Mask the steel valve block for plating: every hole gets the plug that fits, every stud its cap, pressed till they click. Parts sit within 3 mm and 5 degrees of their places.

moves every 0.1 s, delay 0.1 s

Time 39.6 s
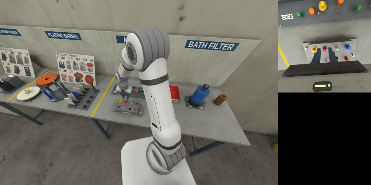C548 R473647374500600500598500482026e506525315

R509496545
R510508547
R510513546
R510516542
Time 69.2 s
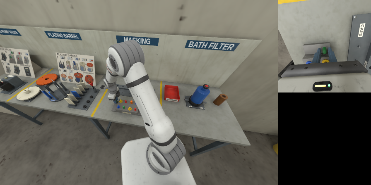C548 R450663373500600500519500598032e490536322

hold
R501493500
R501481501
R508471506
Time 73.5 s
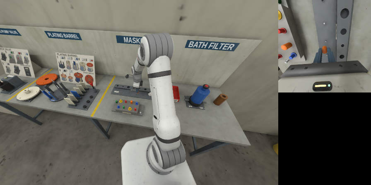C548 R497654391500600501519499598017e515530327

R506492447
R506493447
R506494446
R506496446
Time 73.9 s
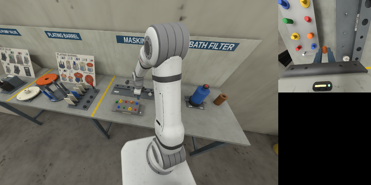C548 R500651369500600500519500598017e518521311

R506499449
R506502454
R504506465
R502508477
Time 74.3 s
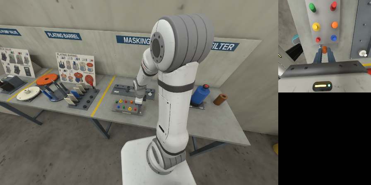C548 R502652350500600500519500598017e520517300

R501506489
hold
hold
R500500501
hold
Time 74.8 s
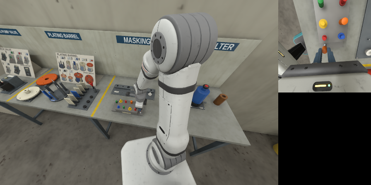C548 R502654347500600500519500598017e520517300

hold
R501504501
R501509502
R501511502
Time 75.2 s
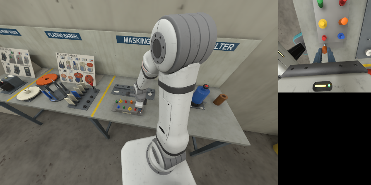C548 R502655348500600500519500598017e519518302

R500510501
R500512500
R500517500
R500516500
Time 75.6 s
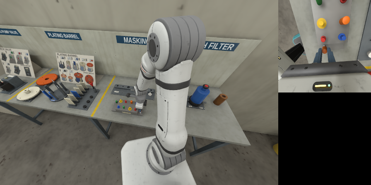C548 R502660348500600500519500598017e517520308

R500512500
R500510500
R500513500
hold
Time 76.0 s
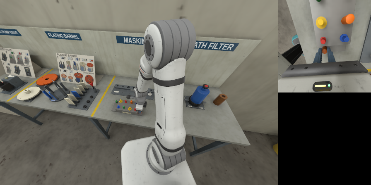C548 R502663349500600500519500598018e516521310

R500512500
hold
hold
R500504500
R500498500
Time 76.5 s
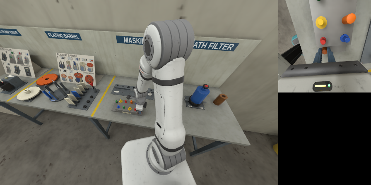C548 R502663348500600500519500598017e516521310

R500497500
hold
hold
R500497500500500500513
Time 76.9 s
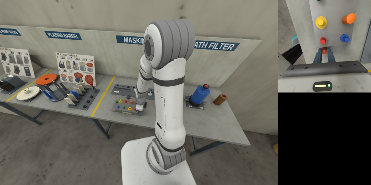C548 R503663348500600500519500598017e517521309

hold
R500497500
hold
R500494500
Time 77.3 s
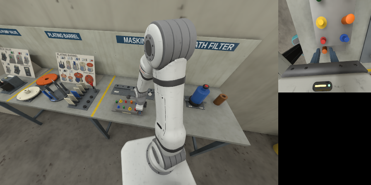C548 R502662348500600500519500598030e517520309

R500482500
R501467499
R501456498
R502450497500500500540
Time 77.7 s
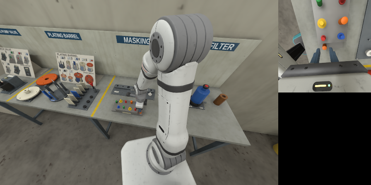C548 R503650348500600500519500598030e522516297

R503449496
R504456495
R505468494
R504482495
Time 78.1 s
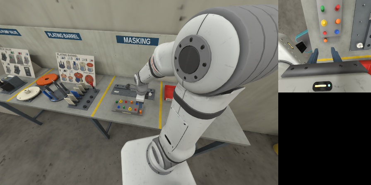C548 R504632346500600501519499598053e528513279

hold
R500499500
hold
hold
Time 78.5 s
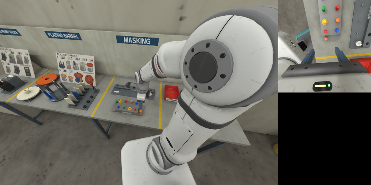C548 R505630345500600500519500598070e529513277

hold
hold
hold
hold
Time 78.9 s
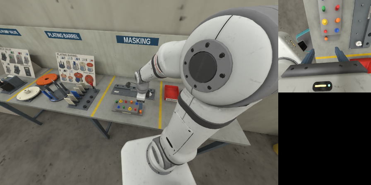C548 R505630345500600500519500598070e529513277

hold
hold
hold
hold
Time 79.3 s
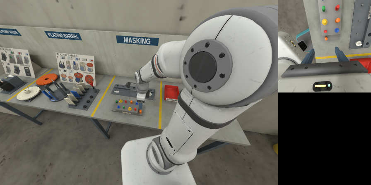C548 R505630345500600500519500598070e529513277

done
